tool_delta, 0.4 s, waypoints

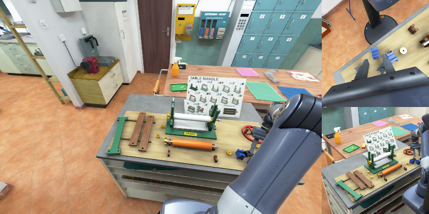R 477 568 306, -23 88 -42, -88 0 47, 40. Base. Camera 662, 0 66 75, 100 0 0

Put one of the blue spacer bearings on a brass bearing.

R489500548500500500500 B500500500
